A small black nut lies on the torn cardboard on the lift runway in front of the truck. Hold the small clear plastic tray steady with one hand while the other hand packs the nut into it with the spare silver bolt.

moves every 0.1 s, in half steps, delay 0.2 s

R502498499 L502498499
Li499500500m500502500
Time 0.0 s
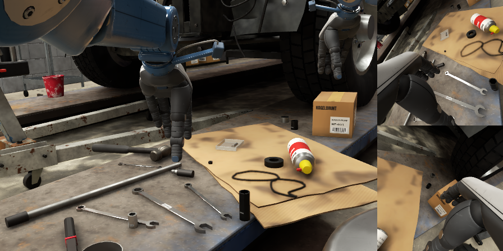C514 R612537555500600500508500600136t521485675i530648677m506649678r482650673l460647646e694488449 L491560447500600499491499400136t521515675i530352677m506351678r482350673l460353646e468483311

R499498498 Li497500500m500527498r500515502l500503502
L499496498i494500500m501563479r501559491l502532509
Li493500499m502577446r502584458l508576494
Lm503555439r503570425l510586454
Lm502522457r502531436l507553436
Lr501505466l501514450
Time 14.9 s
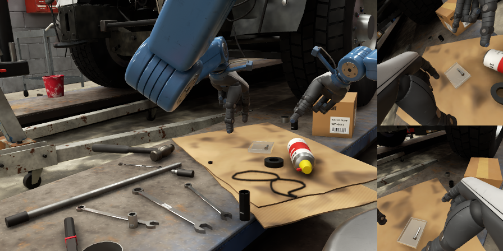C514 R587571561440577522534500594091t522490676i521643678m509562606r486557594l470555585e680523428 L535577551501600501450502413075t521499676i521368678m509438605r486443594l469445584e486518421

hold
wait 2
R496500501 L496502495t500496500i500505500
R492504501 L489506493t500492500i500508500
R486508503 L484510491t500489500i500511500
R484512503 L482512489t500489500i500511500
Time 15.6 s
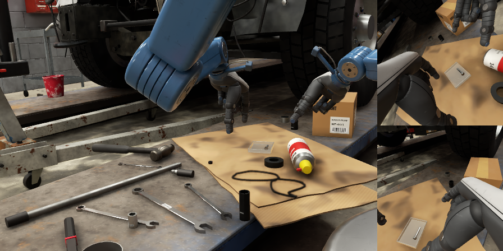C514 R587572561440577522534500594091t522490676i521643678m509562606r486557594l470555585e680523428 L535577551501600501450502413074t521499676i521369678m509438605r486443594l469445584e486518421

R480516504 L477516487t500489500i500511500
R478518505e477492512 L473518484t500490498i500511495
R479518507e475490515 L472518484500502500500t500490492i500511488
R479516507e472492511 L472518484t501490485i502510483
R477516506502498499500e469494508 L473518484t501493486i503508484
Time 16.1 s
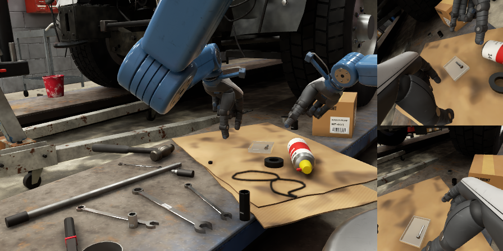C514 R582576562440577521534500594091t522490676i521643678m509562606r486557594l470555585e675522430 L529582548501600501450502413048t521482676i521387677m509438605r486443594l469445584e483518417

R478518505 L473520484i502508491
R478518505500500500500 L474518485t501496492i501509497
R478518505 L472518484501502502500t501493494i500506500
R478518505e475486519 L473520484t502491496i501505500
R478518505e483480525 L473520484t499502502i500501499
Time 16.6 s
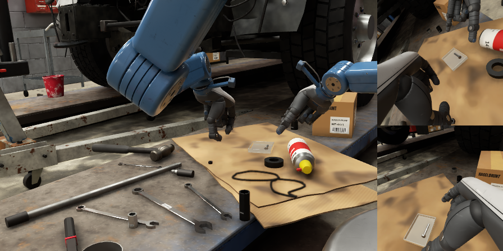C514 R575582564440577521533500595091t522490676i521643678m509562606r486557594l470555585e667520432 L522587544501600501449502414028t523470659i524403657m509438605r486443594l469445584e479517413

R481518506e484476528 L474518485t500502501i501503499m500500498r500500498l501500498
R480518504e482474527 L474518485t500499499i500501500m500500501r499500500l501500500
R482518504e479474526 L474522485500502500500t501492498
R482520504e475476525 L476524485t500498498i500502500m500500501r500500501
R487520504e473480521 L479522488t500499499i500503499m500500496r500499496l500499497
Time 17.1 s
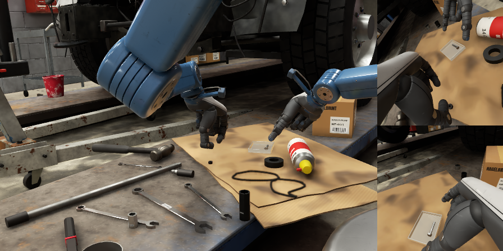C514 R569588566440577521533500594091t522490676i521643678m509562606r486557594l470555585e663515438 L514593540501600502449502414021t523466656i525408656m509438604r486443593l470445583e476517409

R491520503e472482516 L484522491t501498500i499500500m500499500r501500500l500500501
R494516502e475484513 L491522492t501498500i500501500m500500501l500500501
R496512499e480488511 L496518495t500497499i500501499m500500499r500500499l501500499
R501510497e486490509 L499514498t500498500i500499500m500500501r499500501l500500501
R501506497e490490508 L500506500l500500501
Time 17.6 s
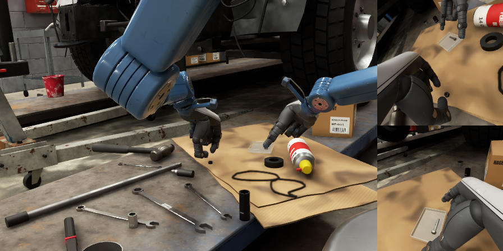C514 R566594567440577521533500594091t522490676i521643678m509562606r486557594l470555585e657511442 L509600537501600501448502415016t524460655i524409656m509438604r486443593l470445584e476517407

L500500500r500500502
hold
hold
hold
hold
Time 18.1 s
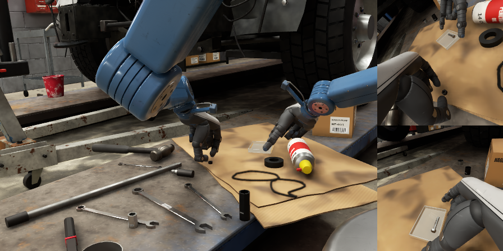C514 R566596567440577521533500594091t522490676i521643678m509562606r486557594l470555585e657510443 L509603537501600501448502415014t524459655i525408656m509438605r486443594l469444585e476518407

L502496499
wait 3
R501508497500498500500t500505500i501497500 L509506501t500497500i500503500
R503518495t500508500i501494500e484492508 L515516501500502500500t500495500i500505500
R503516495t500510500i500492500e486490509 L513518500
R501508497t500510500i500491500e486490509 L504510501t500497500i501505500
Rt500511500i500490500 L502502499i501505500
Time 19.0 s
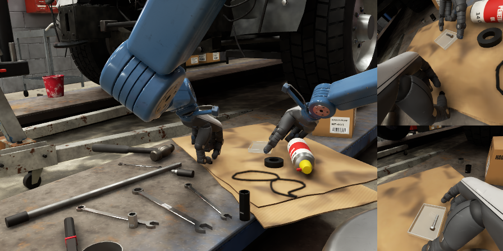C514 R566599567440577521532500595082t522496677i522638678m509562606r486557594l470555585e656509444 L511606537501600501447501415009t524455655i525411657m509438605r486443594l469444585e478518408

Rt500511500i500489500 Lt500498500i501505500
Rt500505500i500496500 Lt500497500i500505500
Rt499500500 Lt500497500i500505500
Rt500504500i500496500m500500498r500501498l500501498 Lt500496500i500505500
Rt500505500i500494500m500499495r500500496l501500496 Lt500496500i501505500
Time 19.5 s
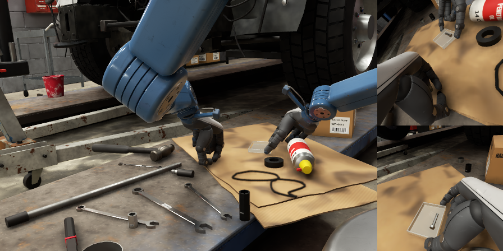C514 R566600567440577521532500595065t522508677i521627678m509562606r486557594l470555585e655508444 L511607537501600501447502415002t524451655i526418657m509438605r486443594l469444585e479519408

Rt500506500r500500496l501500496 Lt500501500i500501500
Rt500507500i500494500m500500495r500500496l501501496 Lt500499499i500503498m500500499r500500499l501500499
Rm501500495r500500496l501501496 Lt500498498i500504497m500500496r500500496l501499496
Rr500500496 Li501503498m500500495
Rm500500496r500501496l500501497 L500496500t501496498i501504498m500500495r500500496l501499496
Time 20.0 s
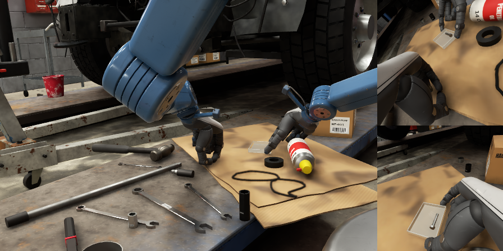C514 R566600567440577521532500595063t522509676i521625678m509561600r486557589l470556580e655508444 L511607537501600501447502415000t524450655i526421657m509438604r486443593l470444584e479519408

L500490500m500500495r500500496l500499497
Rm500501497r499502498l500501498 L500482500m500500496r500500496l500499497
L501472502t500496499m500500496r500499496l500499497
Rm500501498r499502498l500501499 L506466504m500499496r500499497l500499497
L521460512499502503500
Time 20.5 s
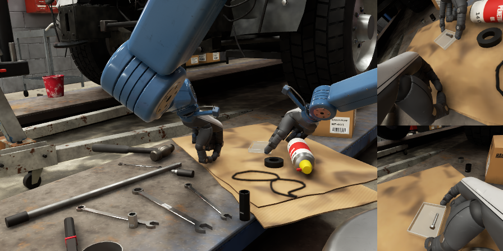C514 R566600567440577521532500595063t521509676i521626678m509562594r486558584l470558576e655508445 L511605537501600501447502415000t525450654i526421657m509438596r486443587l470443578e478519408

L539458523497506503500r499498498
L559460537495508504500
L572468546493508504500
L578476550495508504500i500503499
L578484552495508504500
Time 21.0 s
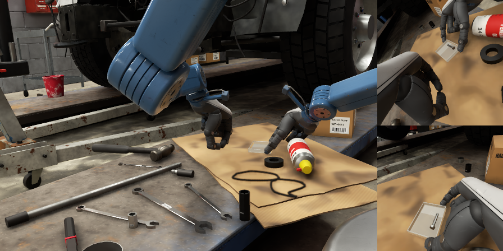C514 R566600567440577521532500595064t521509676i521626678m509563593r486559583l469559575e655508444 L521596544499600499444498417000t524450655i526421657m509437593r486441583l469442576e480517414

L580492551495508504500
L581496553496508506500i501504498
L576504551497506505500
L568510547499506503500
L556520541501504502500
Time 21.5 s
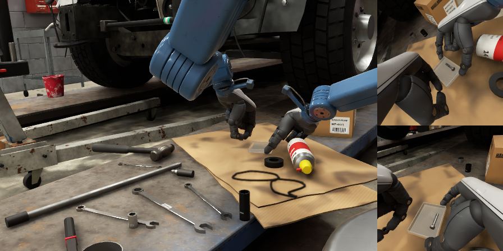C514 R566600567440577521532500595064t521509676i521626678m509563593r486559583l469559575e655508444 L542594558494600493438491422000t524450655i526421657m509437593r486441583l469442576e496515435

L543526534
L526530521
L514530510
L505526503
L500518500
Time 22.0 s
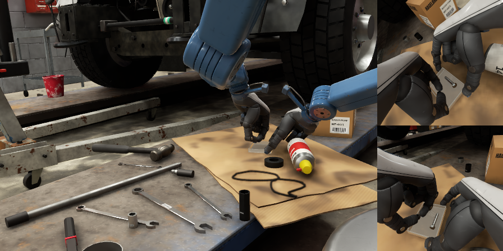C514 R566600567440577521532500595064t521509676i521626678m509563593r486559583l469559575e655508444 L553601567493599491436489424000t524450655i526421657m509437593r486441583l469442576e512511448

L497510499i500503498
L501506497t501497499i500502499m500500501r500500501
Lm500500502l501501501
Lm500500503r500500502l501501502
hold
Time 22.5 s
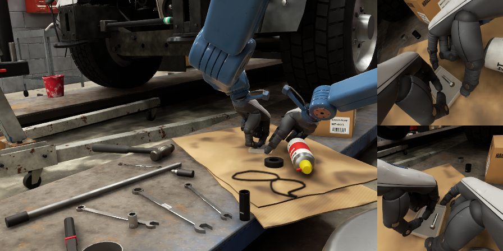C514 R566600567440577521532500595064t521509676i521626678m509563593r486559583l469559575e655508444 L554605568493599492436490424000t524449655i526421657m509437593r486441584l469442576e515511449

hold
Lt500499499i500501499
L499492498t500501500i500501500m500500499r500500499l500500499
L499488498i500499500
L497482499t500501500
L495466497t500502500i499496500m500500502r500500502l501501502
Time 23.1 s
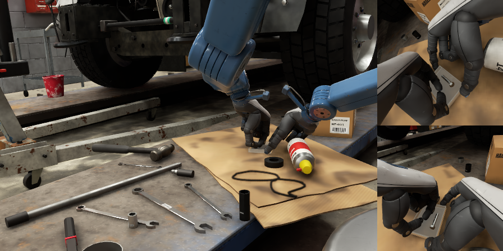C514 R566600567440577521532500595064t521509676i521626678m509563593r486559583l469559575e655508444 L554605568493599493436490424000t525450655i526421657m509437595r486441585l469442577e515511449

L488448496t500503500i499495500m500500503r500502504l501502504
L475428494t500501500r500503505l501502504
L463418489m500500503r500502504l501502504
L458426489t500499500i500500499m500500503r500500503l500500503
L467446490m499500503r500500503l500500502
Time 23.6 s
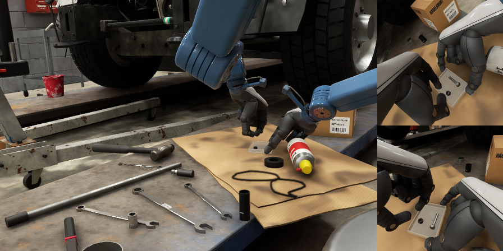C514 R566600567440577521532500595064t521509676i521626678m509563593r486559583l469559575e655508444 L550592567493600494436490423004t525452655i525416657m509437598r486444589l470445581e508511446

L481470494m499500503l500499502
Lm500500503r500500502
Lm500500503
L502498499m500500503r500499501
Rt499505500i500495500e492490509 Lm500500503
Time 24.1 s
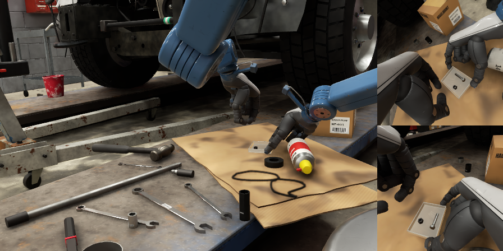C514 R566600567440577521532500595064t521509676i521626678m509563593r486559583l469559575e655508444 L544583565493600493436490424003t525451655i525415657m509438602r486444593l469444584e500510443

Rt500502500i500498500
Rt500499500i500501500
hold
Rt500499500i500501500
Rt500499500i500501500
Rt500497500i500503500
Rt500493500i500506500m500499504r500499503l500499502
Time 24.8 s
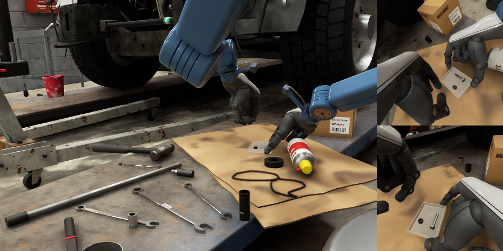C514 R566600567440577521532500595066t521507676i521628678m509563593r486559583l469559575e656507445 L544583565493599493436490424003t525451655i525415656m509438605r486443594l469444584e500510443

Rt500490500i500508500m500499508r500500505l501497504
Rm500500509r500500505l500499503
Rm500500507r500501505l500500502
Rm500500505r500500503l500500502
Rr500500503l501500502
R499494498r500499502l501500502e495490510
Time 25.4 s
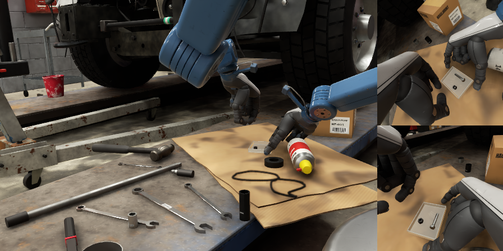C514 R566600567440577521532500595081t521497676i521636678m509562602r486559588l469557579e656507445 L544583565493599493436490424003t525451655i525415656m509438605r486443594l469444584e500510443

R501492497r500499502l501500502e498486513
R504488499r500499502l500500502e504488511
R506482498r500499502l500500502e512490511
R511468496e535488516
R518452492l501499501e556486517
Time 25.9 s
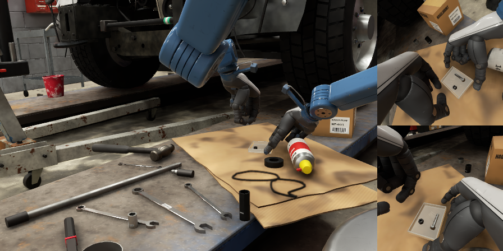C514 R566599567440577521532500595081t521497676i521636678m509562605r486558592l469557582e657506447 L544583565493599493436490424003t525451655i525415656m509438605r486443594l469444584e500510443

R534436487l501499501
R545426483
R546432485498498501500l500500501
R535448486
R518472492
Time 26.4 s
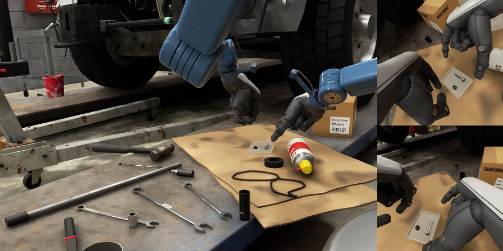C514 R573586565440577522533499594081t521497676i521636678m509562605r486557594l470556584e677504449 L544583565493599493436490424003t525451655i525415656m509438605r486443594l469444584e500510443

R507490496
hold
L499496498
hold
hold
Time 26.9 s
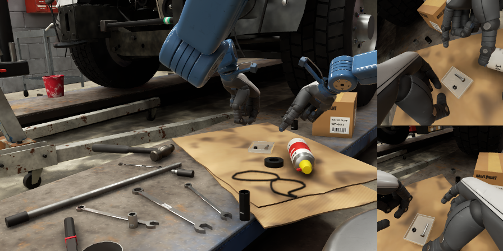C514 R578579563440577521532500595081t521497676i521636678m509562605r486557594l469556585e686502449 L544583565493599493436490424003t525451655i525415656m509438605r486443594l469444584e500510443

hold
hold
L502496499
hold
hold
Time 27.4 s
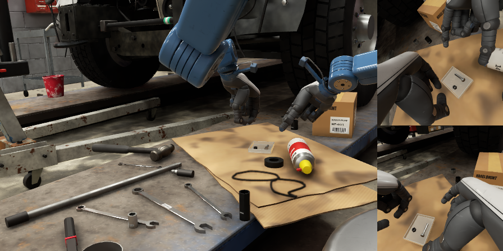C514 R578579563440577521532500595081t521497676i521636678m509562605r486557594l469556585e686502449 L544583565493599493436490424003t525451655i525415656m509438605r486443594l469444584e500510443

hold
hold
hold
hold
hold
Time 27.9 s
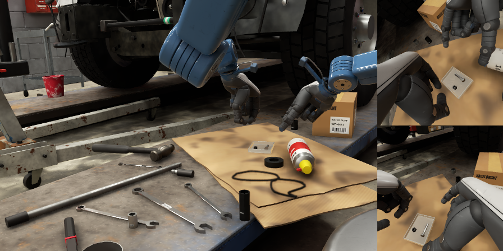C514 R578579563440577520532500595081t521497676i521636678m509562605r486557594l469556585e686502449 L544583565493599493436490424003t525451655i525415656m509438605r486443594l469444584e500510443

done
